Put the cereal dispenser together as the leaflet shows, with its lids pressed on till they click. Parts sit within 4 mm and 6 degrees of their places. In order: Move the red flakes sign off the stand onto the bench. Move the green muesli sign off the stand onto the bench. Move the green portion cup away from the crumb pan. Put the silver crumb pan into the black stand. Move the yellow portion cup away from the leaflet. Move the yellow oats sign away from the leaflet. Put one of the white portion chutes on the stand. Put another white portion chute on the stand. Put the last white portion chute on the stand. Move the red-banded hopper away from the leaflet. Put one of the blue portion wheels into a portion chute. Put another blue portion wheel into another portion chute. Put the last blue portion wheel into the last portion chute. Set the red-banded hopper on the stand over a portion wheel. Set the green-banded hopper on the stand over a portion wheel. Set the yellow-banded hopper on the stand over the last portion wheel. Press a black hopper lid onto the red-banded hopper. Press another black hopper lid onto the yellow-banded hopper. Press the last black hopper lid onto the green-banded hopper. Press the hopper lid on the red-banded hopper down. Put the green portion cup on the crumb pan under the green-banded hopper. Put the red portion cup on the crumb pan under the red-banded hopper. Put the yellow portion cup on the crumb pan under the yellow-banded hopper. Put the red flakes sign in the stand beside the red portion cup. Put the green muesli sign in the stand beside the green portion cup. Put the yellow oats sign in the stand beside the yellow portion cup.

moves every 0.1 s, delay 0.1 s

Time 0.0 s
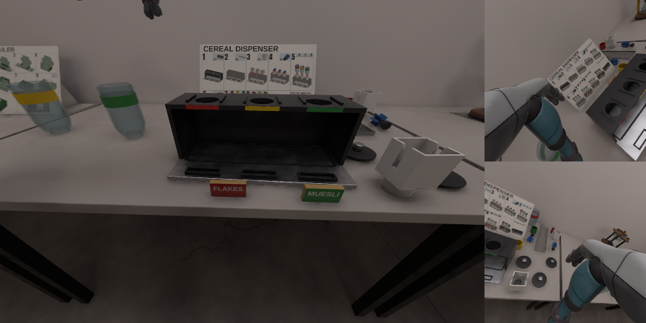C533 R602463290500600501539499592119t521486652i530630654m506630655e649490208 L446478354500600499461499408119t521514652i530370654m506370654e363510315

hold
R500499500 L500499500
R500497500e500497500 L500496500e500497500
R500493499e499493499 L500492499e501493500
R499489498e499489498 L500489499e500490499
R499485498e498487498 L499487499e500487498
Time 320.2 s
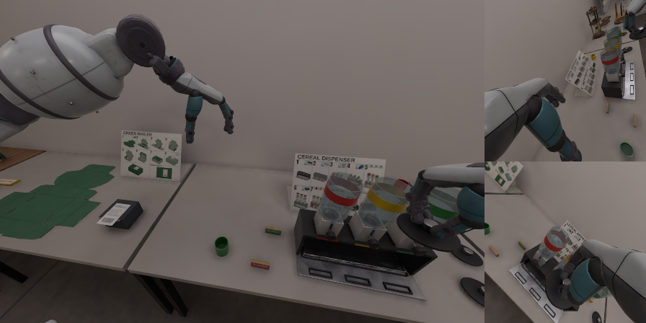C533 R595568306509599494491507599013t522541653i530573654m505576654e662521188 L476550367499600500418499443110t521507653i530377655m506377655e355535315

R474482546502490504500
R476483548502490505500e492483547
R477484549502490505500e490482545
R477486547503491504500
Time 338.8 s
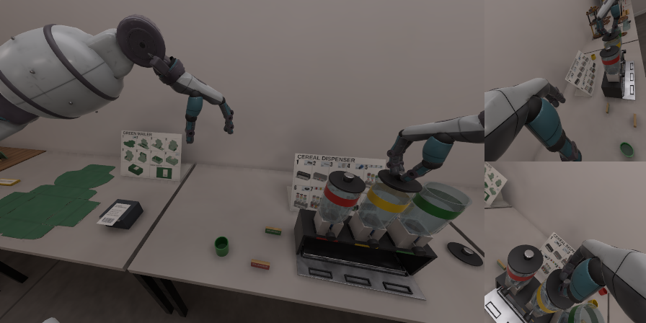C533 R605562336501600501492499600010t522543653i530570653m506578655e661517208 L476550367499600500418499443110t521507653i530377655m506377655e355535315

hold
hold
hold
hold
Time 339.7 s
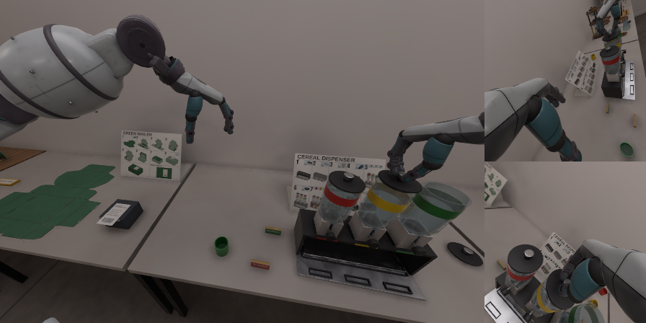C533 R605563336501600501492499600011t522543653i530571654m506578655e661518208 L476550367499600500418499443110t521507653i530377655m506377655e355535315

R500505500
R500505500
R500505500
R500504500
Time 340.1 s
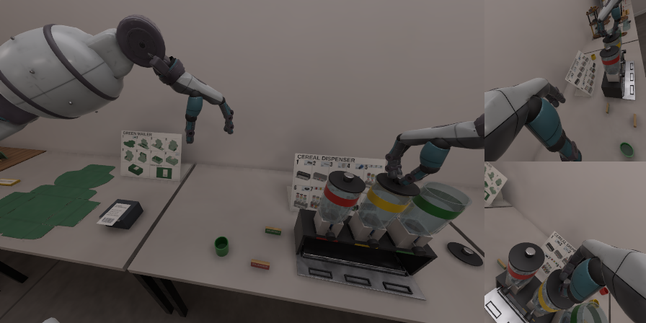C533 R605565336500600501492499600011t521543653i530570654m506578655e661519208 L476550367499600500418499443110t521507653i530377655m506377655e355535315

R500504500
hold
hold
hold
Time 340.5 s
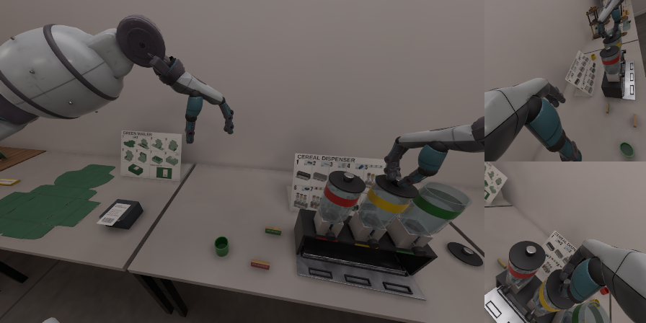C533 R605566336500600501492499600011t521543653i530570654m506578655e661519208 L476550367499600500418499443110t521507653i530377655m506377655e355535315

R500502500
R500505500
R500506500
R501508500t498513496i500499500m501489496
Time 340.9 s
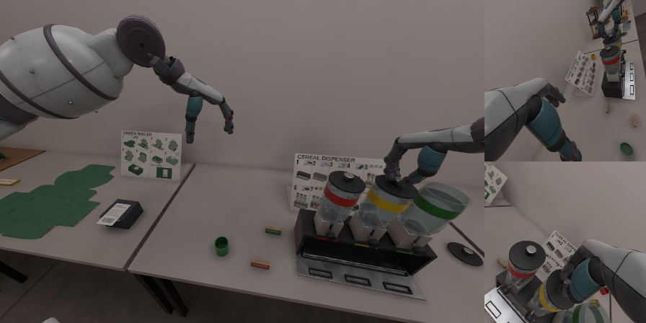C533 R605567336501600501492499600011t521543653i530570653m506578655e661520208 L476550367499600500418499443110t521507653i530377655m506377655e355535315

R501510500t498515495i500498499m501488495
R501511500t498517495i500497499m501487495
R501511500t498518494i500496499
R501511500499500501500t502519494i500493497m500491497
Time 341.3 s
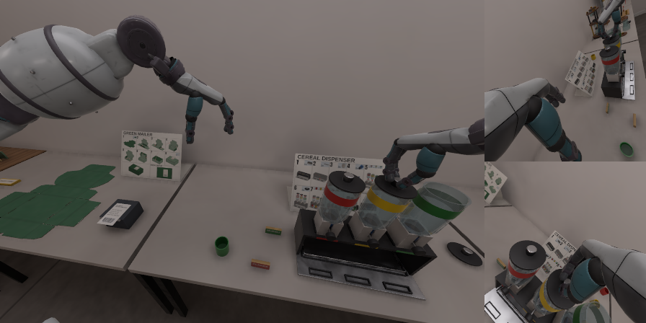C533 R605568336501600502492498600010t521543653i530570653m506578654e662520208 L476550367499600500418499443110t521507653i530377655m506377655e355535316

hold
hold
R502504500
R502499500
R501497500
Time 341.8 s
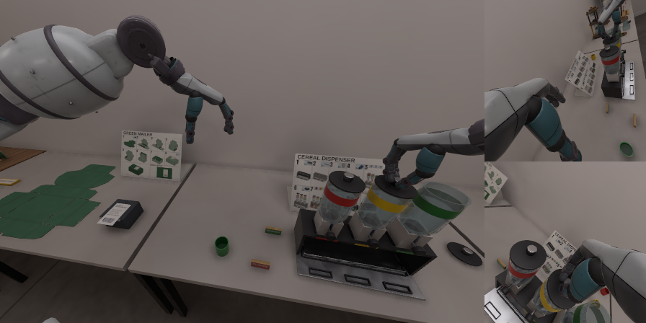C533 R605567336501600502492498600009t522544653i530568652m505578654e662520208 L476550367499600500418499443110t521507653i530377655m506377655e355535315

R500495500
Rt500511497i499499500m501492498e499494499
Rt499512496i499498499m501491497
hold
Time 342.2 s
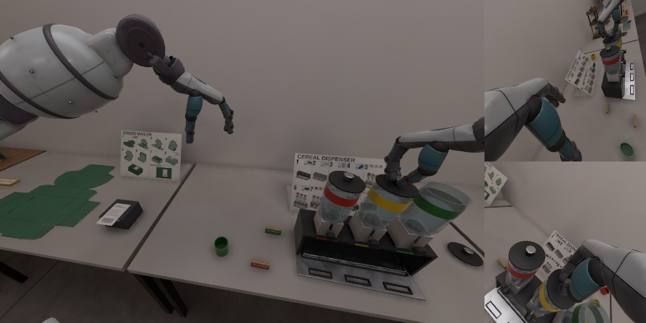C533 R605566335500600501492499600009t523545653i530568653m505579655e661518207 L476549367499600500418499443110t521507653i530377655m506377655e355534315

Rt499511496
hold
R501500501
R502501502
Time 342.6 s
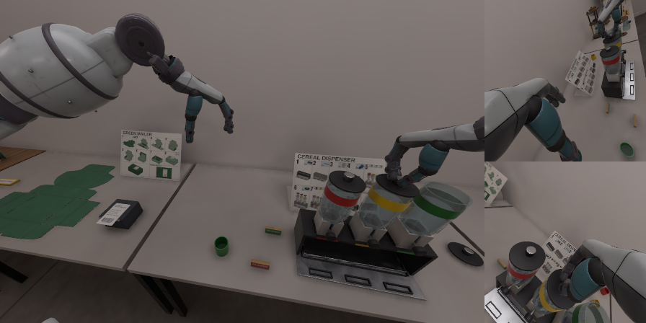C533 R605566335500600501492499600009t523545653i530568652m505579655e661518207 L476549367499600500418499443110t521507653i530377655m506377655e355534315

R503501502
R502502501
R501502501
hold
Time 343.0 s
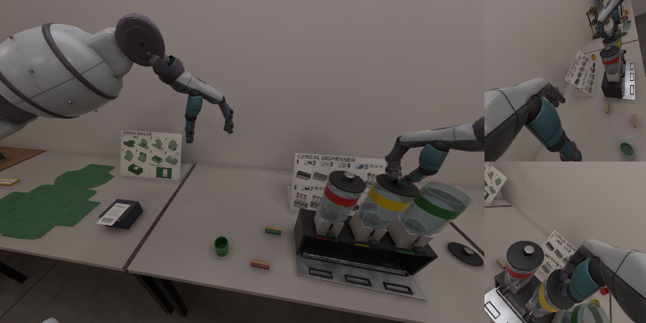C533 R606566336500600501492499600008t523545653i529568652m505579655e661519207 L476549367499600500418499443110t521507653i530377655m506377655e355534315

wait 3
Rt499508498i500499500m501493498
Rt500503499m500498499
Rt500499500i500501500m500501500
hold
Rt500499500i500502500m500501500
R500501500m500501500
Rt500497500i500504501m500503500
Rt499491500i500510501m501506499
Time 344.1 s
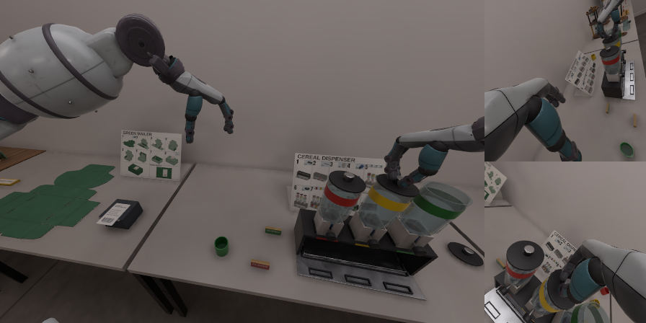C533 R606567336500600501492499600012t523543653i530570652m504581655e661519208 L476549367499600500418499443110t521507653i530377655m506377655e355534315

Rt499486500i500515501m501508499
Rt499487500i500515501m501508499
Rt499492500m500504500
Ri500504501m500500501
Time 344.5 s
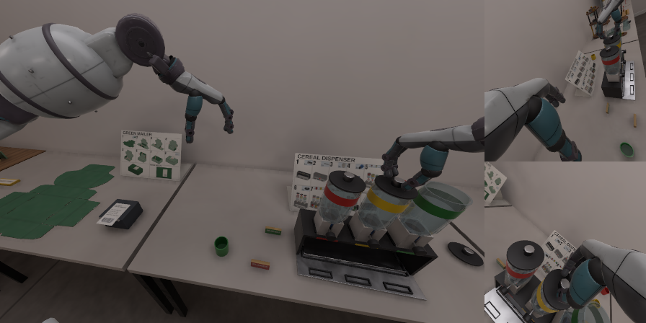C533 R606567336500600501492499600039t522529653i530586654m506590654e661519208 L476549367499600500418499443110t521507653i530377655m506377655e355534315

Rm500498500
hold
R500499500
Ri500501500
R500498500
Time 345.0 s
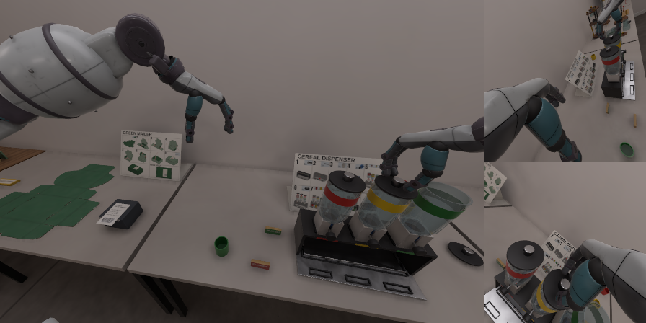C533 R606567336500600501492499600041t521527653i530588655m505589654e661519208 L476549367499600500418499443110t521507653i530377655m506377655e355534315

R500498500
R500498500
hold
hold
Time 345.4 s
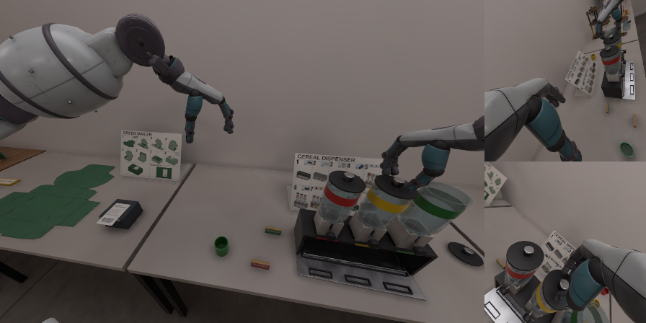C533 R606566336500600501492499600042t521527653i530589655m505589654e661519208 L476549367499600500418499443110t521507653i530377655m506377655e355534315

hold
Rt500503500i500497500m500497500
Rt500505500i500495500m500495500
hold
Rt500504500i500495500m500495500
Rt500503500i500495500m500495500
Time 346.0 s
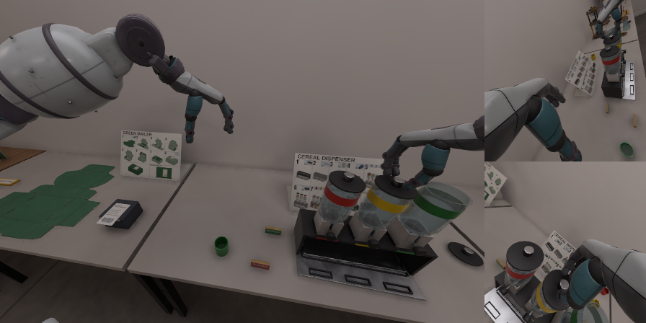C533 R606566336500600501492499600034t522531653i530585655m506585654e661519208 L476549367499600500418499443110t521507653i530377655m506377655e355534315

Rt500503500i500495500
Rt500503500i500495500m500495500
Rt500504500i500495500m500495500
Ri500495500m500495500
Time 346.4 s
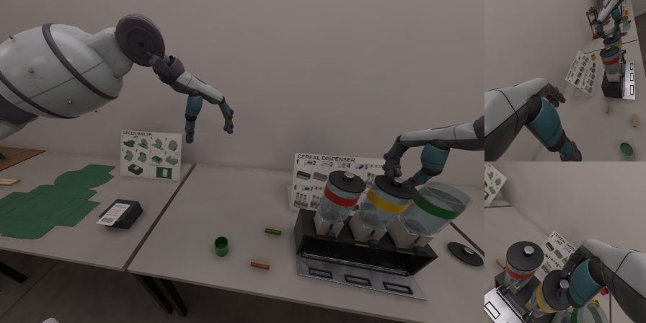C533 R606566336500600501492499600025t522534653i530579655m506579654e661519208 L476549367499600500418499443110t521507653i530377655m506377655e355534315

Rt500504500i500495500m500495500
Rt500499500i500495500m500495500
Ri500499500m500495500
Rm500495500
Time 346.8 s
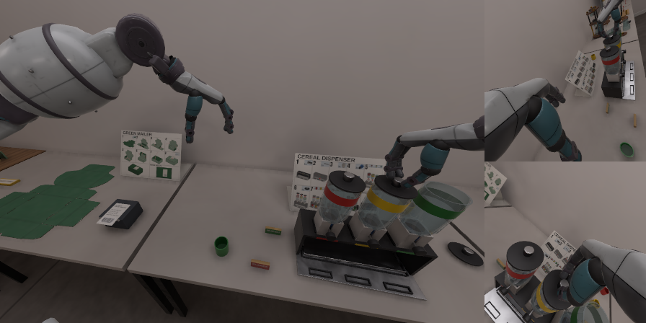C533 R606566336500600501492499600017t522536653i530574655m506573654e661519208 L476549367499600500418499443110t521507653i530377655m506377655e355534315

Rm500495500
Rt500506499i500495499m500499499
Rt500513497i500491497m501499498
Rt501518495i500489496m501497497
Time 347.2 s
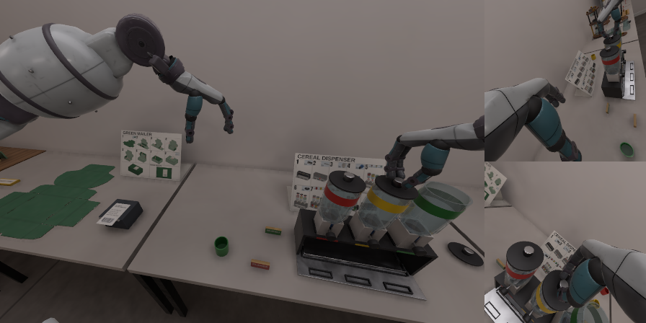C533 R606566336500600501492499600016t522534653i530573655m505569655e661519208 L476549367499600500418499443110t521507653i530377655m506377655e355534315

Rt501514496i500491497
Rt501513497
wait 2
R500498500
R500497500
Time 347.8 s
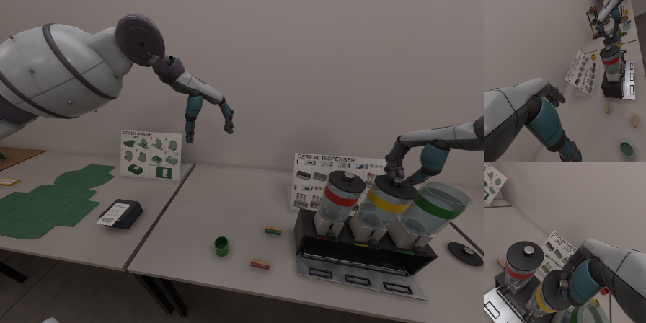C533 R606566336500600501492499600013t522537653i530572655m506570654e661519208 L476549367499600500418499443110t521507653i530377655m506377655e355534315

R501497502
R502499502
R502501502
hold
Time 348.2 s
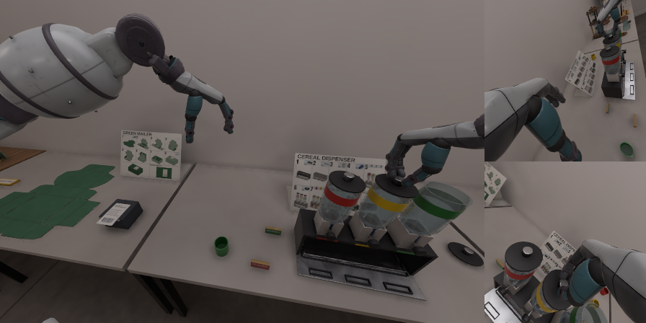C533 R606565337500600501492499600013t522537653i530572655m506570654e661518208 L476549367499600500418499443110t521507653i530377655m506377655e355534315

R500501500
hold
hold
R500500500
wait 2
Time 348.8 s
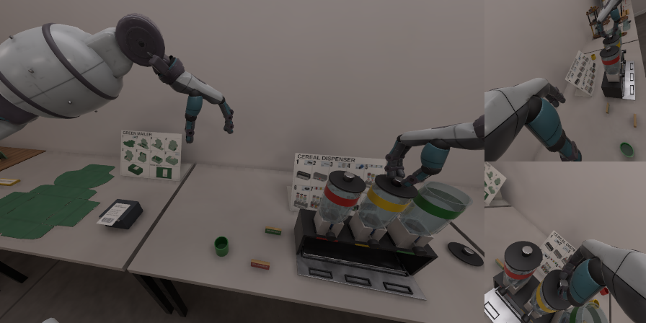C533 R606566337500600501492499600014t522537653i530573655m506570654e661519208 L476549367499600500418499443110t521507653i530377655m506377655e355534315

Rt501506499i499495499m500498500
Rt500499500i500499500m500499500
Ri500501500m500501500
hold
Rt500500499i500501500m500502500
Rt500499500i500501500
Rt500495500i500505500m500506500
Rt500492500i500513499m500510499
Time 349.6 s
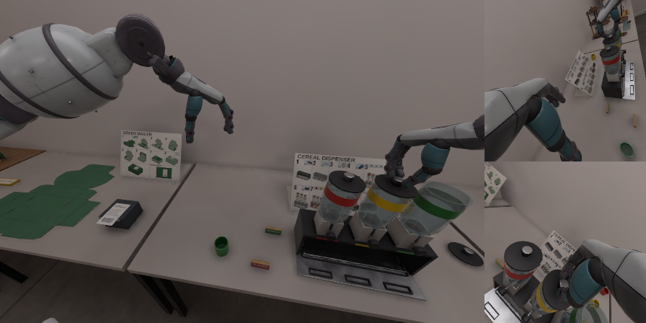C533 R606566337500600501492499600018t521535653i531575655m506572654e661519208 L476549367499600500418499443110t521507653i530377655m506377655e355534315

Rt500490500i499515499m500515500
Rt500493500i499510499m500512500
Rt500498500i500504500m500507501
hold
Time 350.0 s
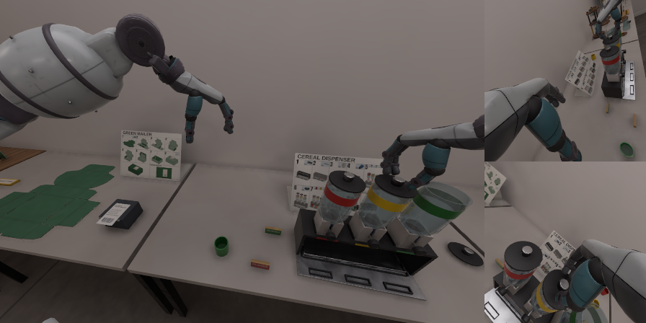C533 R606566337500600501492499600043t521525653i530589654m506588654e661519208 L476549367499600500418499443110t521507653i530377655m506377655e355534315

Rt500502500
hold
R500499500
R500498500
R500498500
R500498500
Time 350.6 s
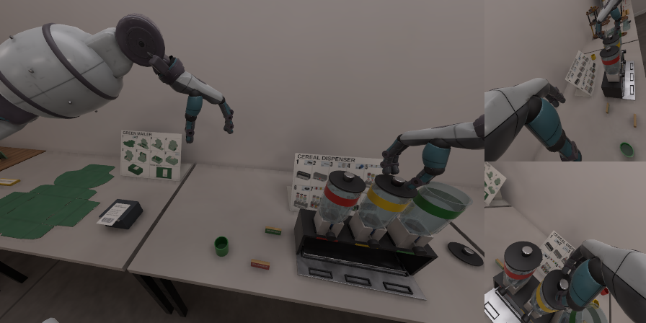C533 R606565337500600501492499600042t521527653i530589654m506589655e661519208 L476549367499600500418499443110t521507653i530377655m506377655e355534315

hold
hold
hold
hold
R500488500
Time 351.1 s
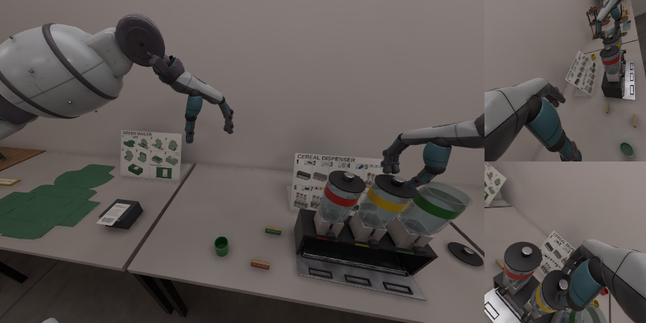C533 R606565337500600501492499600041t521527653i530589654m506589655e661518208 L476549367499600500418499443110t521507653i530377655m506377655e355534315

R502475500
R513468500
R527471499500502500500e499493492
R542483500500504500500e501499487
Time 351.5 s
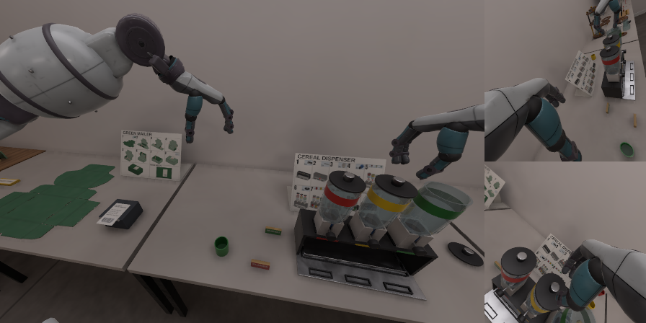C533 R610555337500600501492499600041t521527653i530589654m506589655e661517207 L476549367499600500418499443110t521507653i530377655m506377655e355534315

R553497500500505500500e502505486
R558509500499506500500e503510486
R558511500500508500500e503511487
R556513500500509500500e502509490
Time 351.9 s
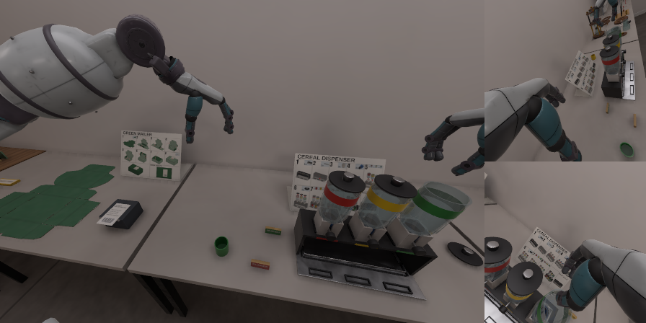C533 R632554337500600500500500600041t521527653i530589654m506589655e661518202 L476550367499600500418499443110t521507653i530377655m506377655e355535315

R555513500500509499500
R555516500500509499500
R555516500500510499500
R554521500500511499500
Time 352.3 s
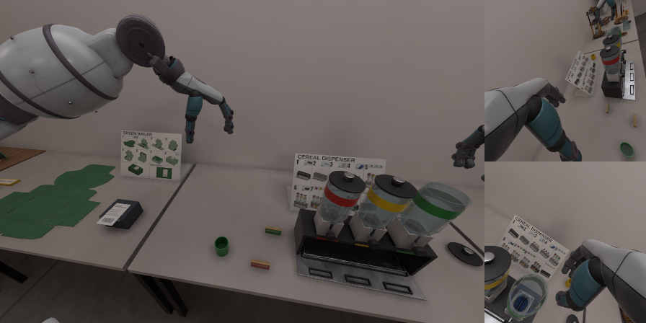C533 R658561337499600500516500599041t521527653i530589654m506589655e662523198 L476550367499600500418499443110t521507653i530377655m506377655e355534315

R553525500500511499500e500505497
R550528500500511499500
R548530500500511499500
R544536500500512499500
